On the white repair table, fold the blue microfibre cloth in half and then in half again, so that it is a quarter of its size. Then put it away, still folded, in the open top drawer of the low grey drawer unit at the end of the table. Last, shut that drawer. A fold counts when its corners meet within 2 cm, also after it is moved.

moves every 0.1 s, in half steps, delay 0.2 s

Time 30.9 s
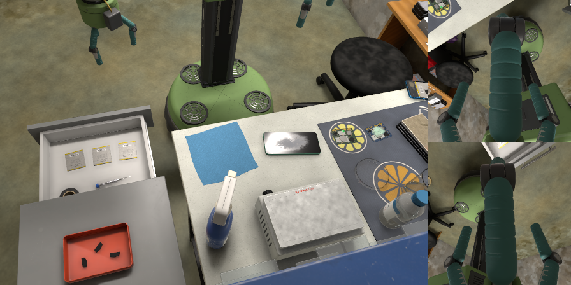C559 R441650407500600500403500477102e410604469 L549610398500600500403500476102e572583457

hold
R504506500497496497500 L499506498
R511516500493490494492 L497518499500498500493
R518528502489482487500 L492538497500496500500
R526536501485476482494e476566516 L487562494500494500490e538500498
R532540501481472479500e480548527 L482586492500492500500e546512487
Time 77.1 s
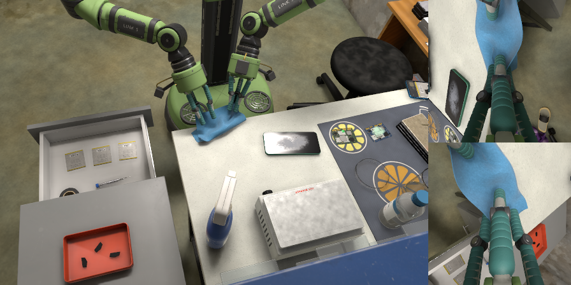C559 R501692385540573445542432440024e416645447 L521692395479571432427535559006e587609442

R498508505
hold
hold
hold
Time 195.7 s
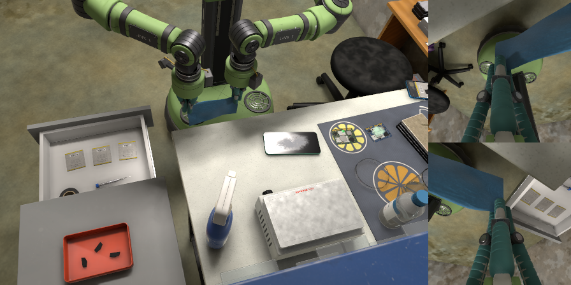C559 R489694393498600500478499402004e431631430 L524694404502600501404502471005e583643439

R535502406498480501500 L519502433498480501500
R537502400498480501500e581498461 L521502430500480500500
R534502404498480501500 L517500433500480500500
R530500411497480499500 L516500440500480500500
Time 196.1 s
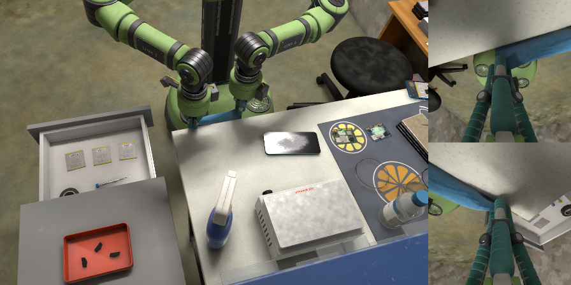C559 R493695381498600500488500401004e440632423 L527695395501600500408501461005e580642439

R523500431497480499500 L513500455497482499500
R516500453497482499500 L509500469497482499500
R510500475498488501500 L504500483
R505498490498494501500 L502500493500494500500
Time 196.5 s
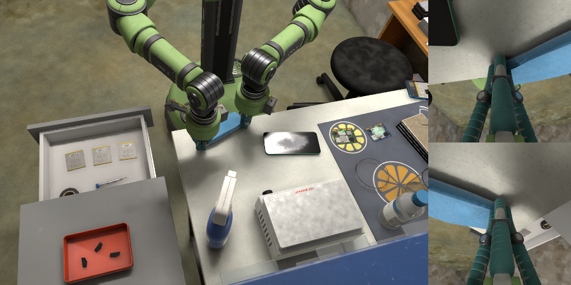C559 R499695363499600500502500400004e455632416 L530695383501600501415502448005e570639439

hold
hold
hold
hold
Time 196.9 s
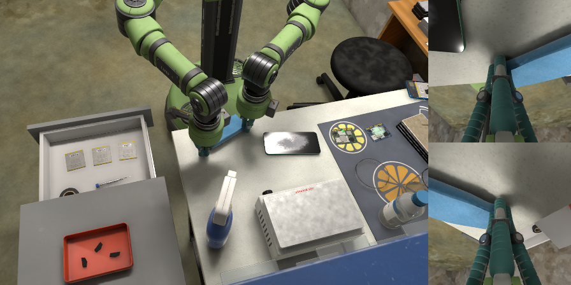C559 R500695359499600499508499400004e459633415 L531695380501600501417502444005e567638440

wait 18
R501506497 L501504497
R502508495500500500510 L505508496500500500510
R503508490500500500507 L506508493500500500506
R502502489500500500515 L511504494500500500510
R501500487 L512502493
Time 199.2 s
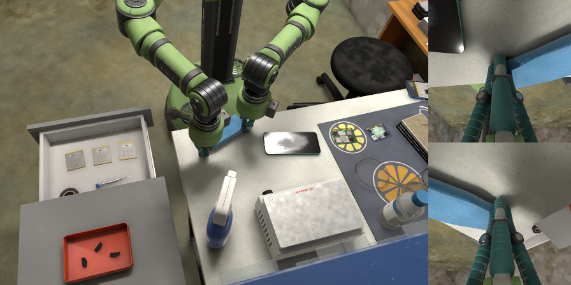C559 R500695359499600499508499400006e459633415 L531696380501600501418502443011e566638440

R501500485500500500519 L514500492500498500520
R503500484 L512502493500500500500
R501500487 L511502494
L509502495
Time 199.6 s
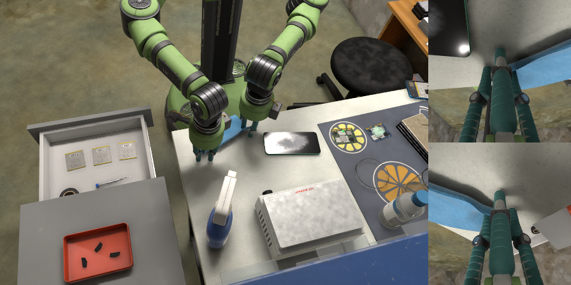C559 R501695357499600499508499400031e462633415 L533696379501600501418501443031e566638440

R502500495 L507500495
R503494492 L506494493
R507486489 L507482491
R507468491 L506462493
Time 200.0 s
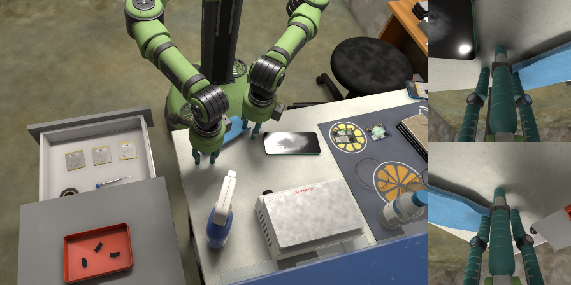C559 R501695355499600499508499400032e464633414 L534696378501600501417501444032e566638440

R506454498500500500508 L508444503
R504454516 L509442522
R501466532 L512448538
R501474542502500499509e457480510 L514456548e587496493
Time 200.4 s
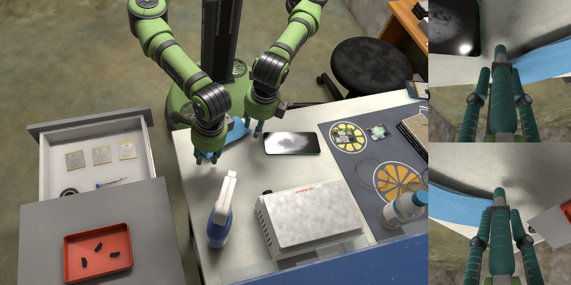C559 R502691354499600499508499400034e466631414 L536690377501600501417501444032e566635440

R501476553 L517450562e589490498
R504474567501500497503 L522436579e593482503
R504478567 L526428591e594462511
R503482552 L526428591e588436518
